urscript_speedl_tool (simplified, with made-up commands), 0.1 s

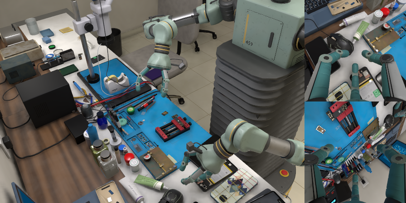R -36 670 861, -22 82 -52, -45 -56 -69, 116, tips 0 -66 147, 57 33 146, -57 33 146. L 62 770 528, -64 76 -1, -40 -32 86, 37, tips 0 27 147, 23 -13 147, -23 -13 147. Camera 844, -4 64 76, 100 7 0

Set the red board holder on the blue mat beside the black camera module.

right: speedl(in_tool([0.058, 0.012, 0.048, 0.32, 0.05, -0.62]), a=5)
right: rq_move(48)
right: set_thumb([0.000, 0.000, 0.000])
right: set_index([0.000, 0.000, 0.000])
right: set_middle([0.000, 0.000, 0.000])
left: speedl(in_tool([0.000, -0.003, -0.001, 0.00, 0.00, 0.00]), a=5)
left: rq_move(187)
left: set_thumb([0.000, 0.000, 0.000])
left: set_index([0.000, 0.000, 0.000])
left: set_middle([0.000, 0.000, 0.000])
